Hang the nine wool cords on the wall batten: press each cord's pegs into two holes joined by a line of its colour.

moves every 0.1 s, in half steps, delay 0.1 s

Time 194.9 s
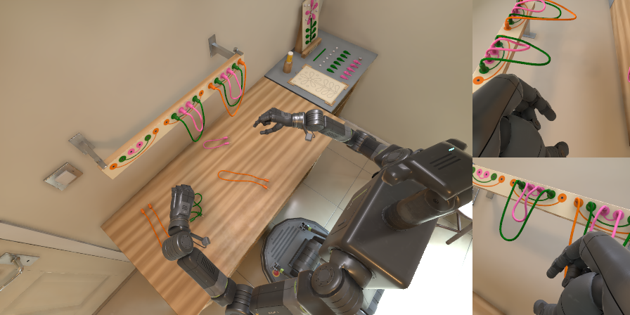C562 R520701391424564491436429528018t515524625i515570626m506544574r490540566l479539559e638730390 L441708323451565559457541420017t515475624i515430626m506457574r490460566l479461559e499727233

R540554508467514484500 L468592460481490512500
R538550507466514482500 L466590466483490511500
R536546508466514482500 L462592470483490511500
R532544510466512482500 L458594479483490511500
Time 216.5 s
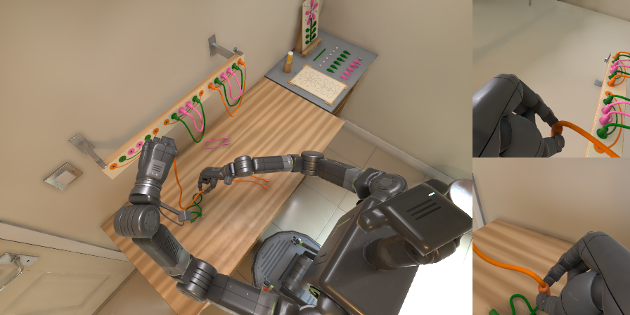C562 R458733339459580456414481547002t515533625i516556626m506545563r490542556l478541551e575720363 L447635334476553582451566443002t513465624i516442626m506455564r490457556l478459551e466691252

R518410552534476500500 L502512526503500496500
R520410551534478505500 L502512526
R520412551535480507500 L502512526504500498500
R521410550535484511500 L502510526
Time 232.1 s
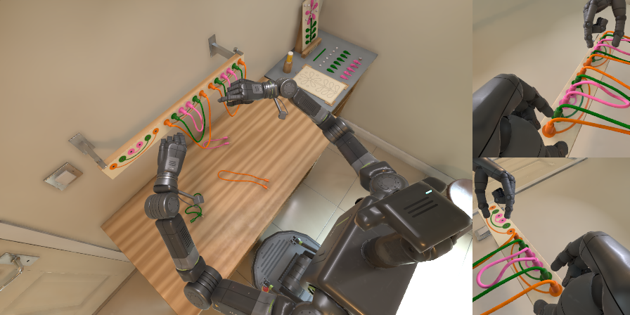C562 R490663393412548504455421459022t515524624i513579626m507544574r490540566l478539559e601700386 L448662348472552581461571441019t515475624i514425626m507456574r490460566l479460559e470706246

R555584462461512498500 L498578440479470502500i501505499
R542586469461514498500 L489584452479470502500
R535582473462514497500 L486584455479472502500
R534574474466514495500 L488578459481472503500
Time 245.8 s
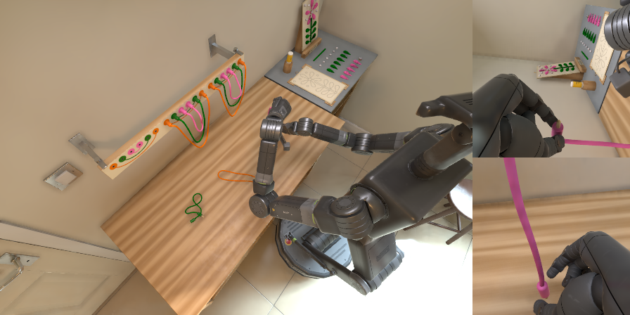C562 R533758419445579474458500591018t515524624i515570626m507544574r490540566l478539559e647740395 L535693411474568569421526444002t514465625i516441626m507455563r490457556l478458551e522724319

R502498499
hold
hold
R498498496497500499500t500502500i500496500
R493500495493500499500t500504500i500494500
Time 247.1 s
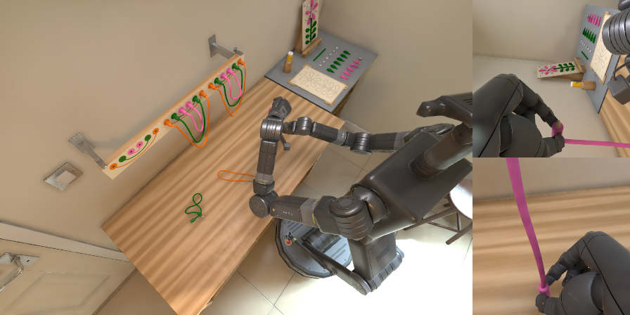C562 R532759418446579471458504591004t515532625i516558627m507544574r490540566l478539559e645740395 L536693411474568569421526444002t514465625i516441626m507455563r490457556l478458551e522724319

Rt501513495i502487494m500500497r500500497l501500497
Rt501515495i502486494
Rt502516495i503486494m500500497r500500497
R510486506503494501500m500500497r500500497l501500498 L498502496499498498500
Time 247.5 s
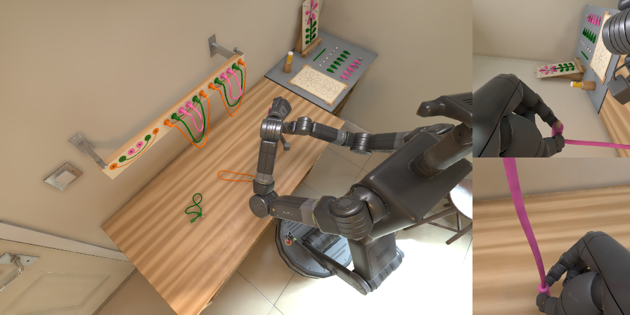C562 R532759418446579471458504591002t515533624i516556625m507544571r490540564l479539557e645740395 L536693411474568569421526444002t514465625i516441626m507455563r490457556l478458551e522724319

R524468519510484502500t501510498i502490497m500500497l500500498 L488508490499496494500
R540448533514472502500t501507498i500493498m500500497r500500497l500500498 L478518484497492490500
R553432545519466502500m500500497l500501498 L472526481497492486500
R557422549519464502500i500491497m500500497r500501498 L467530479497490486500
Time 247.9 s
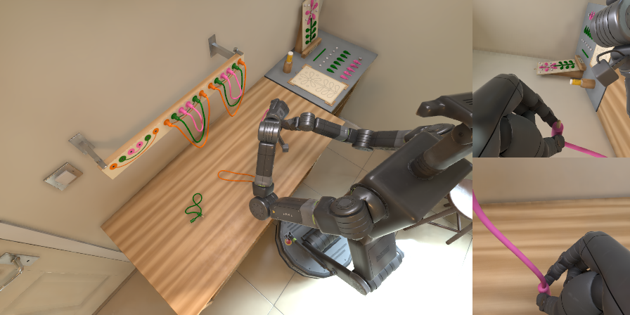C562 R536754422449581471449499586002t515533624i517557626m507544568r490540561l479539554e649737401 L533695409475570567424529442002t514465625i516441626m507455563r490457556l478458551e522726317

R557420549521464501500t501509498i501490497m500500497r500501498l500501498 L463532476497490486500
R550420544520464499500t501508498i501492497l500501499 L462530475495490487500
R542418537521464498500i501493498m500500499r499501499 L462532475495490487500e510520468
R526414529523464497500t501507498 L463532476497488486500e513520468
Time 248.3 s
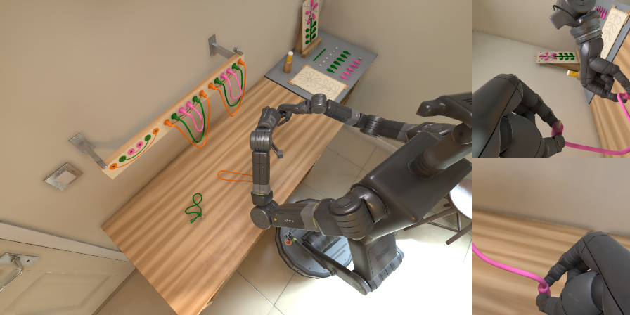C562 R547739431456585470429487570003t515532624i516556626m507544565r491541558l479541552e659728415 L526702405478574564431535437002t514465625i516441626m507455563r490457556l478458551e523730309

R511414517522464495500m500500501 L466534477496490484500
R493416504524466494500 L466534477497490486500
R476420492526468493500 L466538477495490487500
R464428483527468495500 L468542478495490487500t500492497
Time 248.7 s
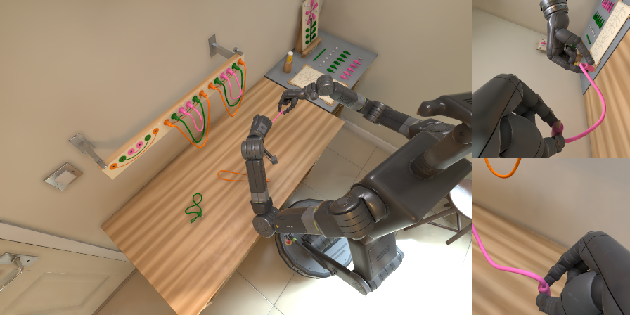C562 R550722436465590475414480548003t515533624i516557626m507544565r490542558l479541552e659716424 L518709400482577561440540431002t514465625i516441626m507455563r490457556l478458551e525733302

R461438477529470494500 L473544483497490486500
R460444476531472495500 L480548488497488486500
R462450475532474497500 L492550497497490486500
R465454475533474499500 L503550505495490487500
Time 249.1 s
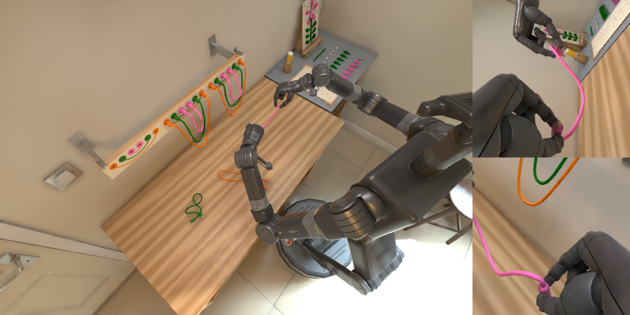C562 R542710433473595487406476524003t515533624i516557626m507544565r490542558l479541552e648705428 L513718396485580558449544426002t513465624i516441626m507455563r490457556l478458551e529737296

R467458476534476500500 L513548511497490486500e535524502
R468462478535478502500 L524544517497490486500
R473466478535478502500 L529540521497490486500
R476468479536480504500 L533538524495490487500
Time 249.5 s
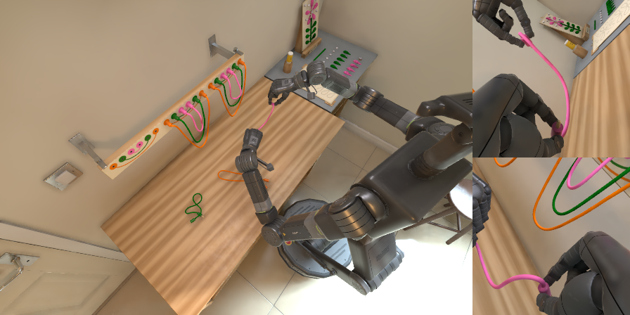C562 R535702428474596505404474501003t515533624i516557626m507544565r490542558l479541552e640698428 L514729398490583555459547422002t513465624i516441626m507455563r490457556l478458551e535741296

R479472482537480506500 L535538525497490486500
R483476484536480508500 L535536525497490486500
R485480485534478509500 L537536524497488486500
R489482488535480511500e503488505 L538534525497488486500
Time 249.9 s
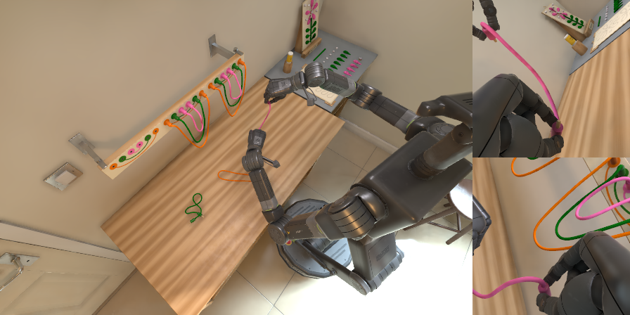C562 R530696425468591525406472481003t515533624i516557626m507544565r490542558l479541552e636694428 L521737403495585553470549418002t513465624i516441626m507455563r490457556l478458551e542745298

R494486488535480511500e510494506 L536534526497490486500
R497490490533478512500 L533530525497490486500
R499496494532478513500 L529526521495490487500
R503498496530480514500 L524520517495490487500e513506504
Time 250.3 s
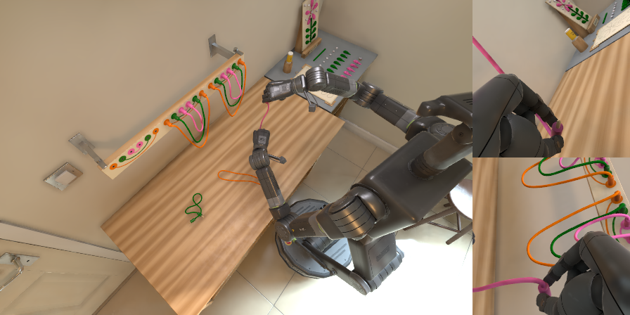C562 R527693424457580540412473460003t515533624i516557626m507544565r490542558l479541552e638693429 L527744409500586551481550415002t513465624i516441626m507455563r490457556l478458551e549748301

R505500497524482512500 L519514510497492490500e501502497
R504498498515488508500 L512508505499496494500e497500495
R502498499506494503500 L505502502500498496500t502492498e499500498
R501498497503498501500
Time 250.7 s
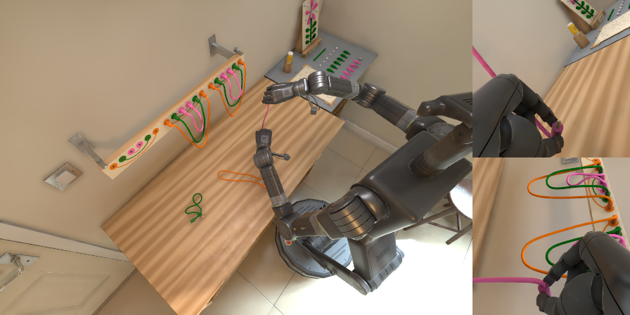C562 R527693424445569547420474446003t515533624i516557626m507544565r490542558l479541552e642695430 L531748411504587549490549413002t513465624i516441626m507455563r490457556l478458551e551749302

hold
hold
hold
Lt501494498i501506498
L502496499t500498499i500502499
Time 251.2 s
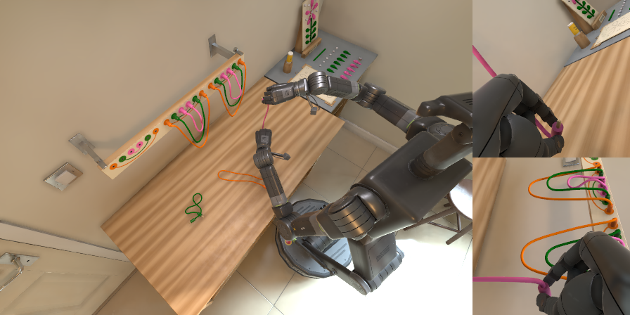C562 R527693424445568548421474445003t515533624i516557626m507544565r490542558l479541552e642695430 L531748411504587549491549413002t513465624i516441626m507455563r490457556l478458551e551749302

L502494499t500501500i500499500
L502492499t500501500
Lt500502500i500498500
L501494497499500498500t500502500i499497500
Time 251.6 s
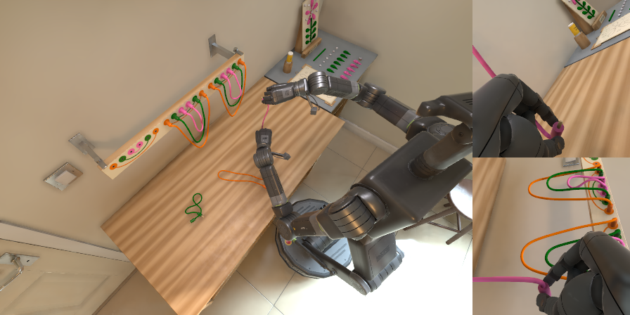C562 R527693424445568548421474445003t515533624i516557626m507544565r490542558l479541552e642695430 L531747411504587549491549413005t513467624i516440626m507455563r490457556l478458551e551749302

L496498497498500488500t500505500i499494500m500500502r500501501l500501501
L491502496496500475500t501508500i499491500m500499504r500501504l500500503
L485510497496498466500t502507500m500501507l500501504
L482512496494496463500m499501504r500501507l501503504
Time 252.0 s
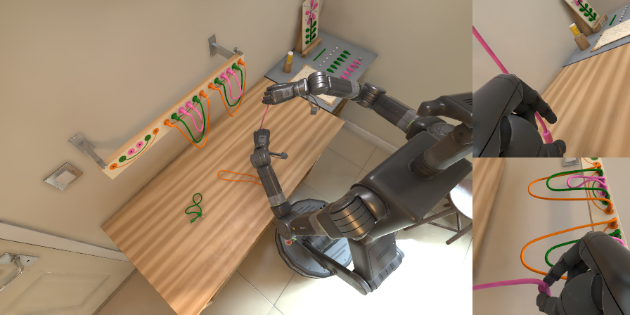C562 R527693424445568548421474445003t515533624i516557626m507544565r490542558l479541552e642695430 L530748411514587547496548412015t513473624i515433626m507455566r490458558l478459553e550748302

L481516494495494460500i500499500m499502505l501502504
L483514493496490462500m500501504r500501505l500500503
Rt502507498 L483516493496486462500r500500502l500500503
L483516493495484464500m500500502r500500502e494498489
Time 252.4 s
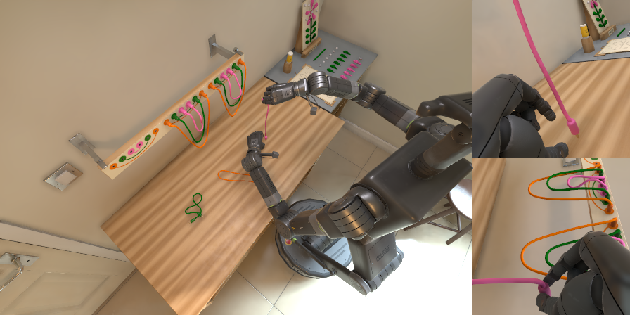C562 R527693424445568548421474445003t515533624i516557626m507544565r490542558l479541552e642695430 L527751410535581546514544411017t514476624i515430626m506457572r490460565l478460558e549748304

L483516493493480465500m500499502e494500485
L485514492492476468500
L485514492490474472500
L486514494486472473500e506502490
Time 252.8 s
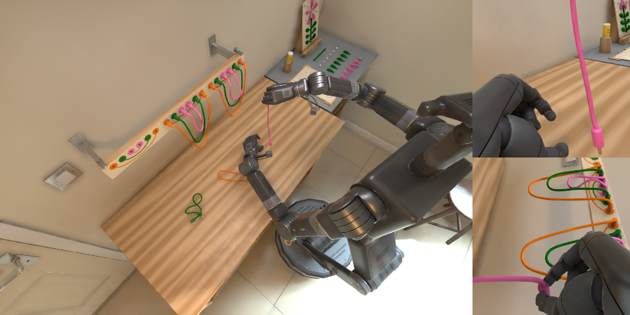C562 R527693424445568548421474445003t516533624i516557626m507544565r490542558l479541552e642695430 L524754409547574549536534413018t514476624i515430626m507456574r490460566l478461559e550748302

L486514494485472476500e496500484
L487514493484470477500e499502489
L487512493480470479500e510504502
L491510496480472479500e513502511
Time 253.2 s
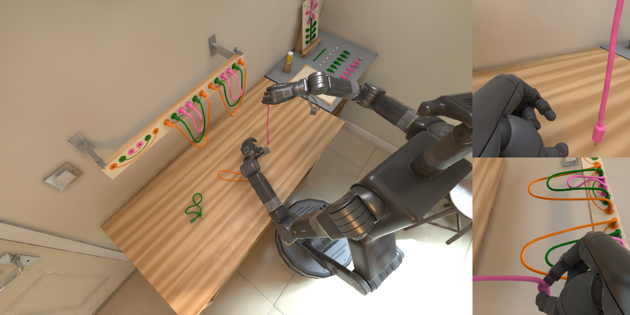C562 R527693424445568548421474445003t516533624i516557626m507544565r490542558l479541552e642695430 L521758407550570551558517420018t514476624i515430626m507456574r490459566l478461559e550749300

L494504497482476482500e501498506
L496502497486482487500e487496498
L497500499492490493500
hold
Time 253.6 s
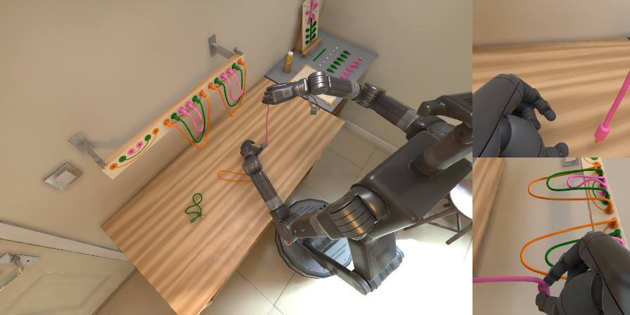C562 R527693424445568548421474445003t516533624i516557626m507544565r490542558l479541552e642695430 L519759407550570551570501429018t514476624i515430626m507456574r490459566l478461559e551749300

L502498499
hold
hold
hold
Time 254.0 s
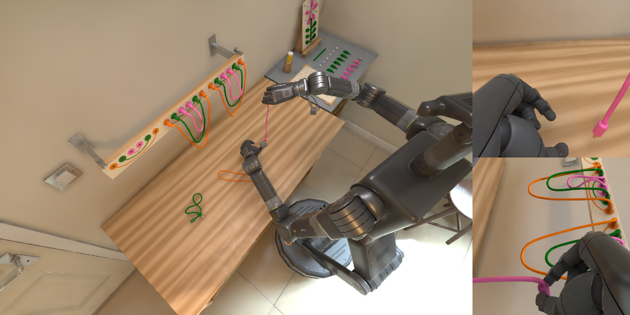C562 R527693424445568548421474445003t516533624i516557626m507544565r490542558l479541552e642695430 L519759407550570550571500429018t514476624i515430626m507456574r490459566l478461559e550749300

Rt500506498i502492497
hold
hold
hold
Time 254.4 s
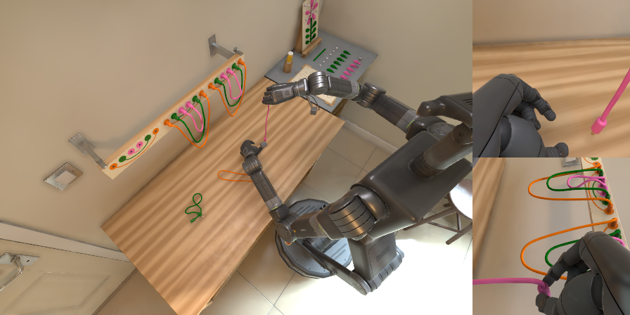C562 R527693424445568548421474445003t516532624i517556626m507544565r490542558l479541552e642695430 L519759407550570550571500429018t514476624i515430626m507456574r490459566l478461559e550749300

hold
hold
hold
hold
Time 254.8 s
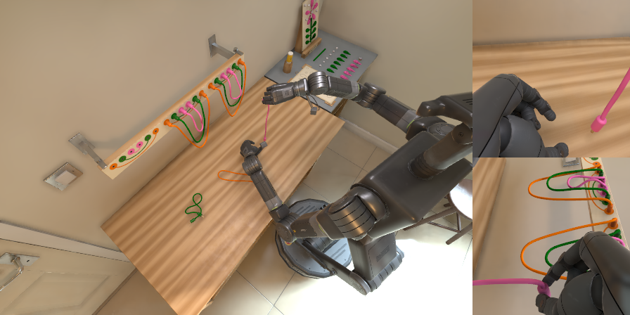C562 R527693424445568548421474445003t516532624i517556626m507544565r490542558l479541552e642695430 L519759407550570550571500429018t514476624i515430626m507456574r490459566l478461559e550749300

hold
hold
hold
L517496516496500502500
L535496533496500505500e497496520
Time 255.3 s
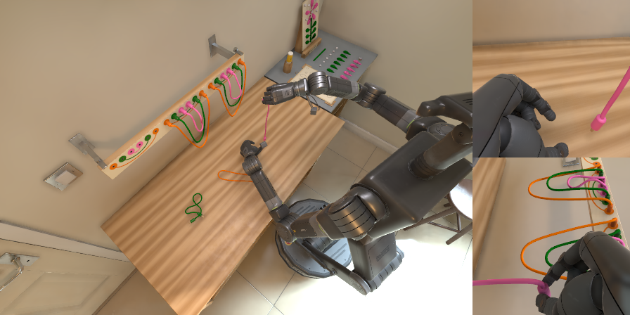C562 R527693424445568548421474445003t516532624i517556626m507544565r490542558l479541552e642695430 L519759407550570550571500429018t514476624i515430626m507456574r490459566l478461559e550749300

L547496548495500507500e492494524
Rt501508499i500493498 L547496548493500508500e489492526
L538496539494500505500e489492526
L527496526496500505500e490492519
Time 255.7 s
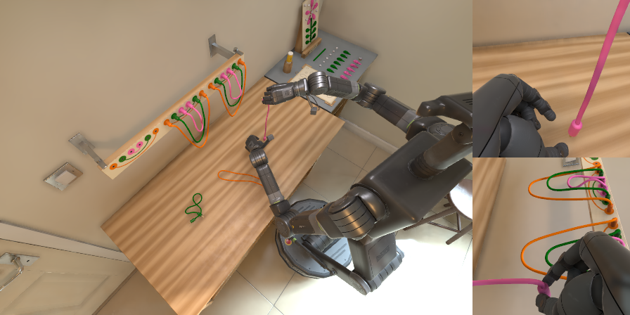C562 R527693424445568548421474445003t516532624i517556626m507544565r490542558l479541552e642695430 L526759415547574547571500429018t514476624i515430626m507456574r490459566l478461559e549747305

L515498512e493494508
L506496503
hold
hold
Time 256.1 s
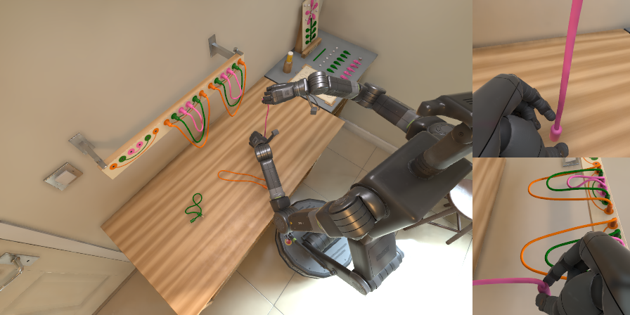C562 R527693424445568548421474445003t516532625i516557626m507544565r490542558l479541552e642695430 L530759419546576546571500429018t514476624i515430626m507456574r490459566l478461559e548746307

hold
L499498498500500496500t500498501i500504500
L498500496500500491500t500496501i500506500
L498500496501500493500t500495500i500506500
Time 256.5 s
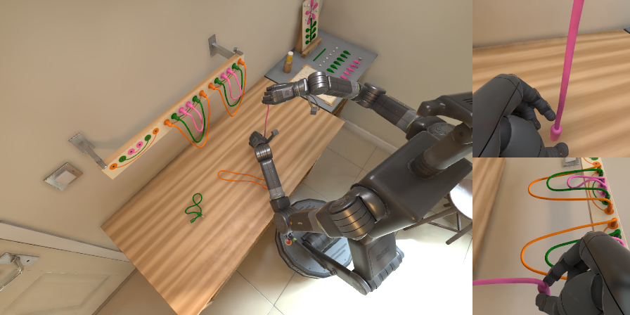C562 R527693424445568548421474445003t516532625i516557626m507544565r490542558l479541552e642695430 L530759419547576546571499429018t514476624i515431626m507456574r490459566l478461559e548746307

L501500497t501494500i501507500
Lt501494500i501507500
Lt500495500i501507500
Lt500495500i501507500
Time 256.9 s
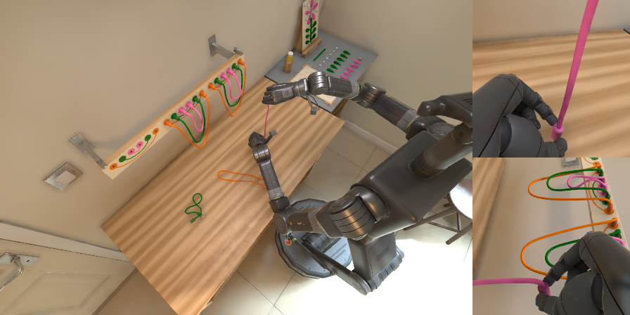C562 R527693424445568548421474445003t516532625i516557626m507544565r490542558l479541552e642695430 L529759418549574546571497429007t515470625i516439626m507456574r490459566l478461559e547746307

Lt500498499i500503499
Lt501493498i501507497m500500499r500500499
Lt501487496i502512495m500500497r500500497l501500498
Lt502484495i503515495
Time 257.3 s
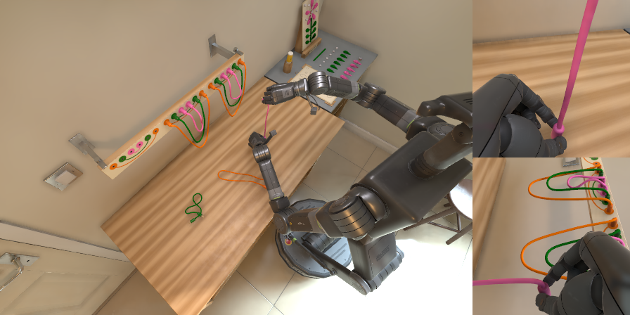C562 R527693424445568548421474445003t516532625i516557626m507544565r490542558l479541552e642695430 L530759418549574546571497429004t515468625i516442626m507456574r490459566l478461559e547746307

Li502514495m500500497r500500497l501499497
Lt501485495m500500497r500500497
Lm500500497r500500497l501500498 B499503501
Lm500500497r500500497l500500498 B498512504
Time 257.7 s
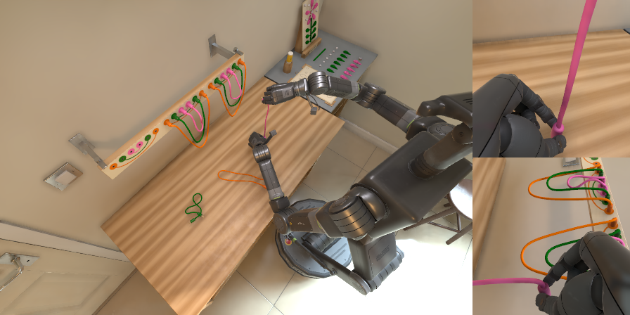C562 R527693424445568548421474445003t516532625i516557626m507544565r490542558l479541552e642695430 L530759418549574546571497429002t515467624i516443626m507456570r490459562l479460556e547746307

B495524508
Lm500500497r500500497l500500498 B493536512
B490545516
Lm500500497r500499497l500499498 B489552518
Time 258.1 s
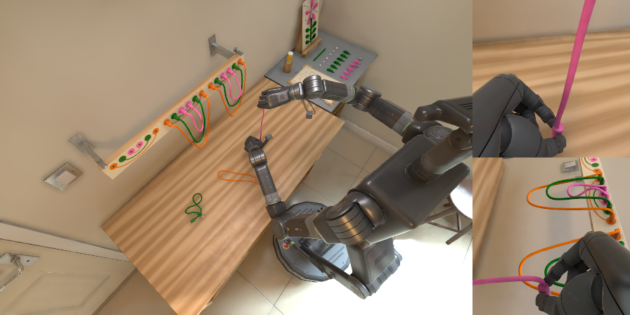C562 R519693416443568546422474443003t516532625i516557626m507544565r490542558l479541552e633695423 L522759410548574547572497431002t515466624i516443626m507456567r490460559l479460554e541746298

B488556519
Lm500500497 B488557519
B488554519
Lm500499498r499499499l500499499 B489550518
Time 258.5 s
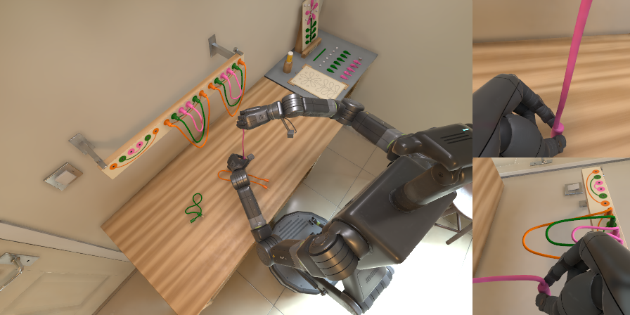C562 R496693390441568543425474439003t516532625i516557626m507544565r490542558l479541552e611695405 L499759385545574550576497435002t515466624i516443626m507456564r490459557l478459552e526746275

B491541514
B493531511
B496519507
B499508503
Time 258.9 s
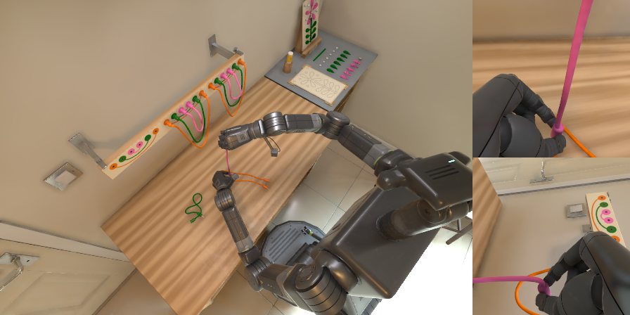C562 R480693369439568541428475435003t516532625i516557626m507544565r490542558l479541552e594695390 L483759364543574552579497438003t515466624i516443626m507455562r490458556l478458551e516746257

B500508502
B499517506
B498530510
B497542514
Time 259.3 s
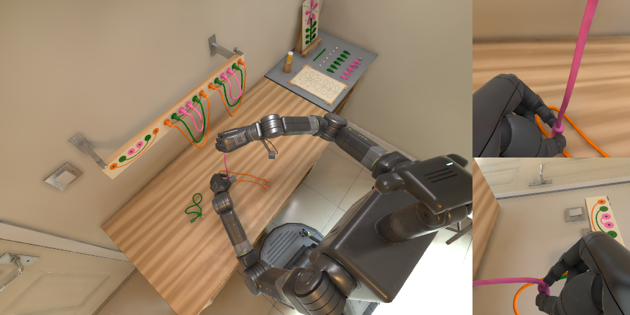C562 R478693367438568539429473435003t516532625i516557626m507544565r490542558l479541552e590695386 L481759362542575552579497439003t515466624i516443626m507455562r490458556l478458551e512746252

B496550517
B495556519
B495557519
B495556519
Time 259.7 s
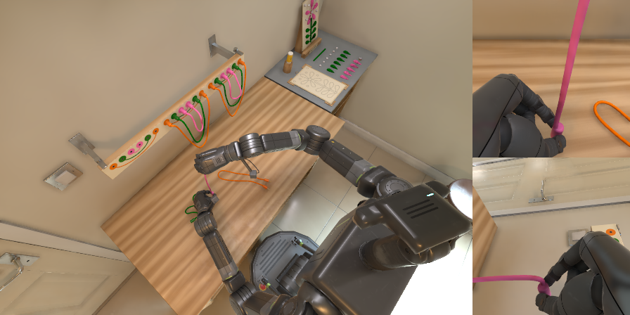C562 R458693343437568536432474431003t516532625i516557626m507544565r490542558l479541552e570695371 L461760338540574554583497444003t515466624i516443626m507455562r490458556l478458551e500746232

B496552518
B496547516
B497538513
B498527509
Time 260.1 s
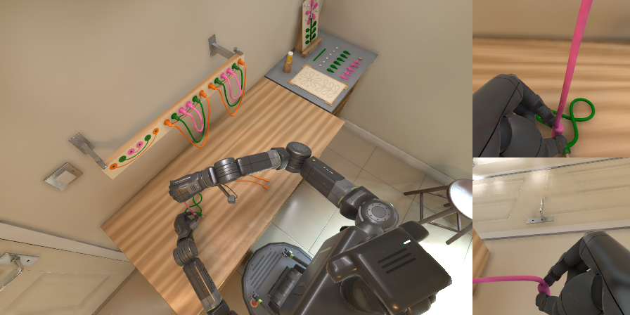C562 R439693319435568533436474427003t516532625i516557626m507544565r490542558l479541552e550695352 L443759314537574556585497448003t515466624i516443626m507455562r490458556l478458551e487746211

B499515505
hold
hold
hold
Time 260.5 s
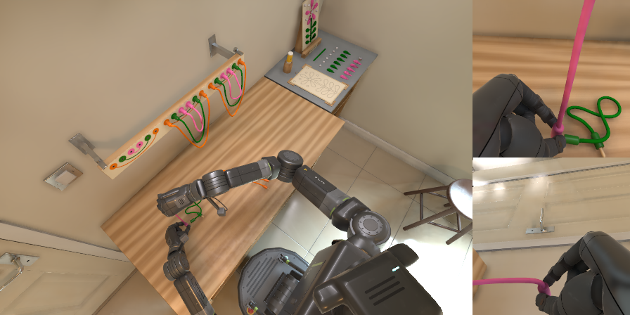C562 R433693310434568532437474426003t516532625i516557626m507544565r490542558l479541552e543695346 L437759306536574557586497450003t515466624i516443626m507455562r490458556l478458551e483746203

hold
Rt500507498
hold
hold
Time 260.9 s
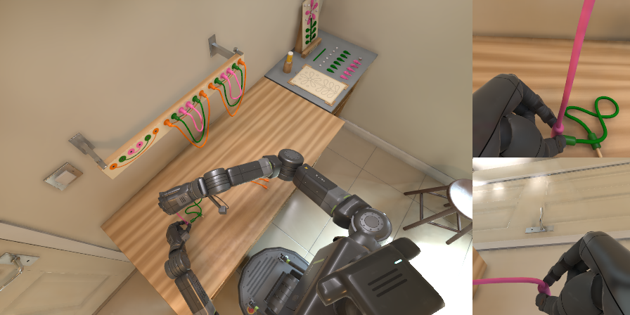C562 R434693311434568532437474426003t516532625i516557626m507544565r490542558l479541552e543695346 L437759307536574557586497450003t515466624i516443626m507455562r490458556l478458551e483746203

hold
hold
hold
R502480512 L497474504506504511500
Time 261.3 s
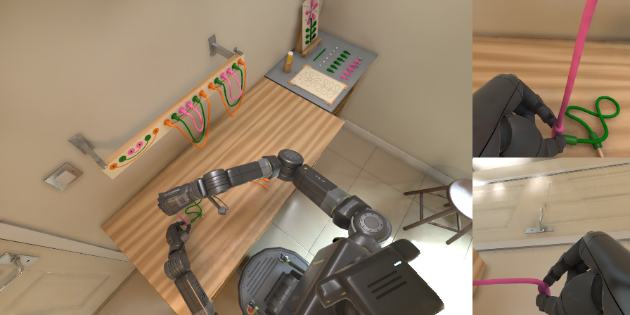C562 R433693311434568532438474426003t515532625i516557626m507544565r490542558l479541552e543695346 L437759306536574557586497450003t515466624i516443626m507455562r490458556l478458551e483746203

R503460528498500501500 L495446507512508523500
R505440545497500504500 L490418512517510532500
R505432554496500505500 L488404515516512535500
R505430558494500505500 L486394516517512536500
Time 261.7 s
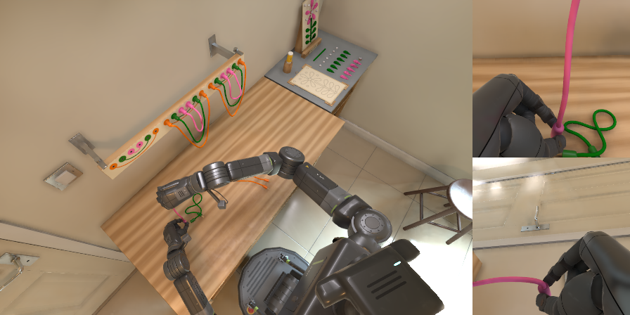C562 R433687316434568531438473427003t515532625i516557626m507544565r490542558l479541552e544691348 L436751308529574560584512446003t515466624i516443626m507455562r490458556l478458551e481745202

R505432554494500505500 L484392517518512536500
R505436549493500508500 L485394515518512536500
R505440545491500509500 L486396516518514536500
R504444543488500511500 L486396516519514537500
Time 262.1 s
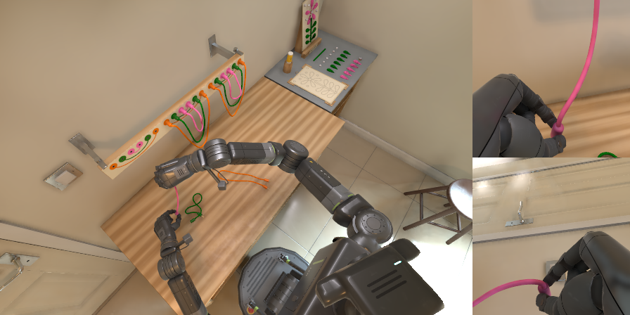C562 R434673327431567528439467428003t515532625i516557626m507544565r490542558l479541552e545685350 L432730312515573567573538442003t515466624i516443626m507455562r490458556l478458551e474741204

R504446543486500512500 L486394516518512536500
R505450540486500512500 L486396516518512536500
R505454536485500515500 L485396515518512536500
R506458533483502515500 L483396515518512536500
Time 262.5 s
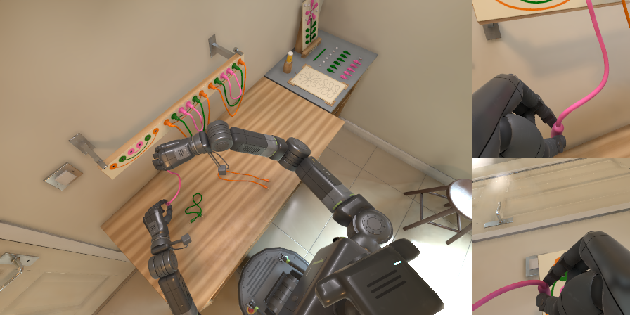C562 R434663335426564522442456431003t515532625i516557626m507544565r490542558l479541552e546683351 L428709315504567575554561443003t515466624i516443626m507455562r490458556l478458551e465735205

R505464531481502516500 L485398515518512536500
R506466529481500519500 L483396515518512536500
R504470525479500520500 L485396515518512536500
R504474521477500521500 L484396517518512536500
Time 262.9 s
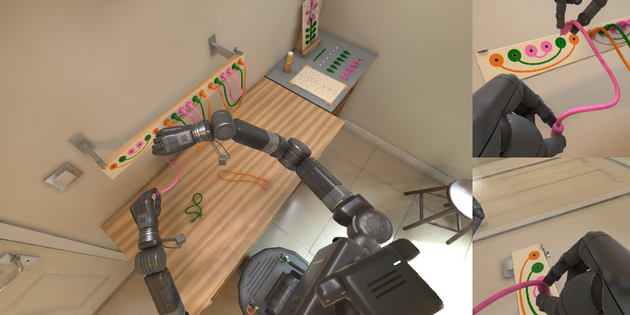C562 R434655341419557514447442438003t515532625i516557626m507544565r490542558l479541552e547685352 L424688319495557582532579447003t515466624i516443626m507455562r490458556l478458551e456725207

R505476518475500522500 L484398517518512536500e461440520
R504482516475500522500 L483398515518512536500e467440528
R504486512474500523500 L485398515519512537500e476446537
R504492507473500525500 L487408514519514537500e488456547
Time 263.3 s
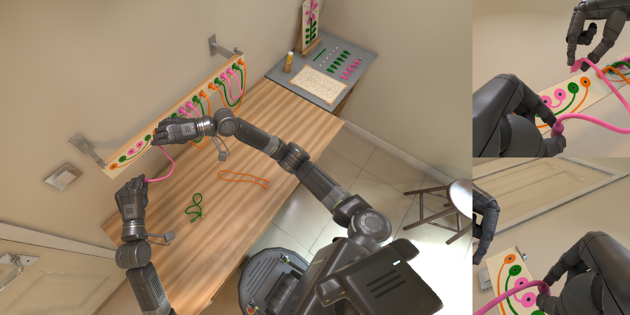C562 R434650345412547505457425449003t515532625i516557626m507544565r490542558l479541552e548691350 L420667323490545589507589456003t515466624i516443626m507455562r490458556l478458551e448713211

R505496504471500526500 L489424513517512536500
R505498504474500525500 L493442508516510530500
R503498501481500519500 L497460504513508525500
R504498498488500511500 L500478500507504514500
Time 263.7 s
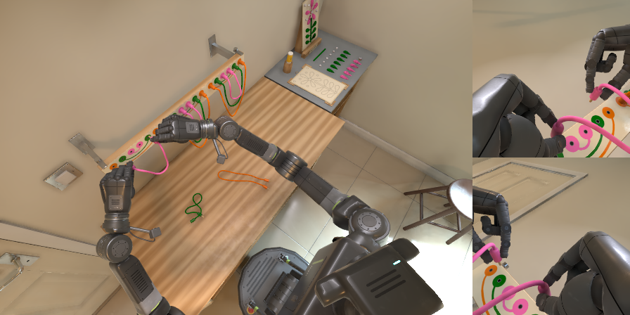C562 R434649347405532498471411466003t515532625i516557626m507544565r490542558l479541552e547701346 L417651326488532594481592467003t515466624i516443626m507455562r490458556l478458551e446706220

L502490499504502507500
hold
hold
R502498499
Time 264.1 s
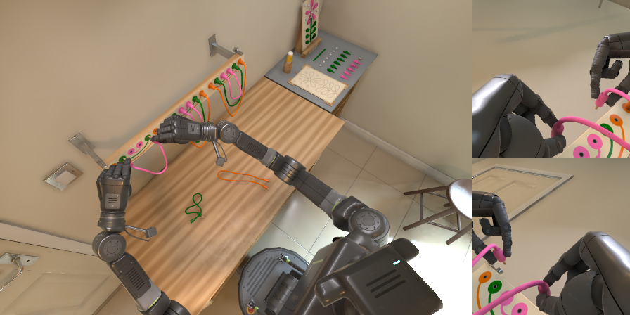C562 R434649347404527496475408471003t515532625i516557626m507544565r490542558l479541552e546704345 L417649326488527596474592471003t515466624i516443626m507455562r490458556l478458551e447705223

hold
R499502494 L504504503
R494512488 L507512510500498500500
R485524481 L515524519
R478532475 L519534528500498500500
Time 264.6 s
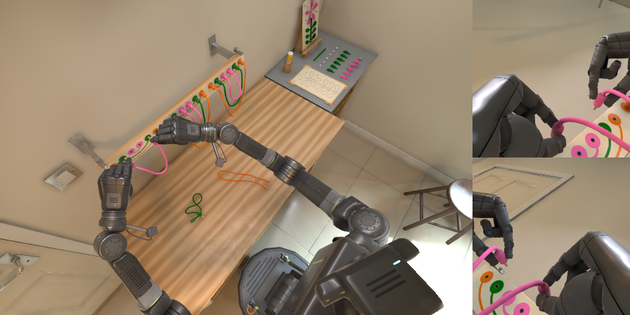C562 R433650346404527496475408471003t515532625i516557626m507544565r490542558l479541552e546704344 L417650327488527595475592470003t515466624i516443626m507455562r490458556l478458551e447706223

R473532478 L515534533500498500500
R473526487501502502500 L505524531500496500500
R476514497 L497514524
R482506505 L493506517
